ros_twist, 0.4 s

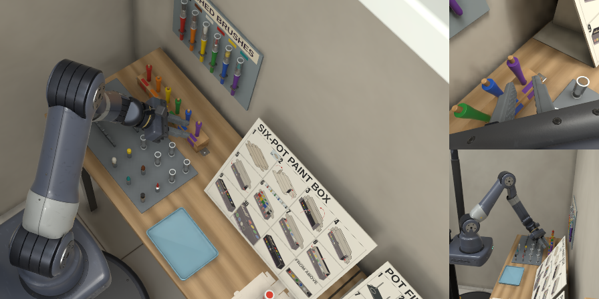R 550 98 99, 66 -49 -57, -59 -81 0, 26. Base. Camera 8 -443 1509, 37 27 -89, 74 -66 11

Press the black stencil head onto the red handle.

twist: {linear: {x: -0.083, y: -0.020, z: 0.005}, angular: {x: 0.42, y: 0.58, z: 0.02}}
gripper: {position: 0.026}
cmd_vel: {linear: {x: 0.000, y: 0.000}, angular: {z: 0.000}}
